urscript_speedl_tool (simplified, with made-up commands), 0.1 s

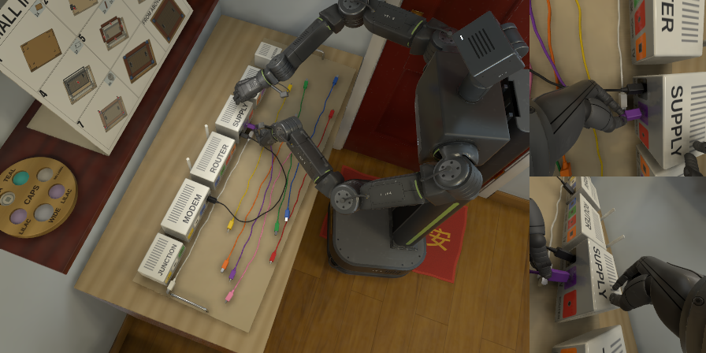R -47 1285 871, -35 93 11, -83 -26 -50, 0, tips 11 31 103, 13 51 105, 5 37 62, -8 33 55, -18 33 50. L 10 1346 798, -43 41 80, 15 -85 51, 0, tips 12 -32 104, 13 -47 106, 6 -37 57, -8 -34 51, -17 -33 47. Base. Camera 1397, 3 91 41, 100 -3 0

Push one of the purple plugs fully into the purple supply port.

right: speedl(in_tool([0.000, 0.000, 0.000, 0.00, 0.00, 0.00]), a=5)
right: rq_move(184)
right: set_thumb([0.000, 0.000, 0.000])
right: set_index([0.000, 0.000, 0.000])
right: set_middle([0.000, 0.000, 0.000])
right: set_ring([0.000, 0.000, 0.000])
right: set_little([0.000, 0.000, 0.000])
left: speedl(in_tool([0.018, 0.006, 0.011, 0.00, 0.00, 0.00]), a=5)
left: rq_move(255)
left: set_thumb([0.007, -0.021, 0.001])
left: set_index([0.009, 0.012, -0.004])
left: set_middle([0.000, 0.000, 0.000])
left: set_ring([0.000, 0.000, 0.000])
left: set_little([0.000, 0.000, 0.000])
set_base([0.000, 0.000, 0.00])
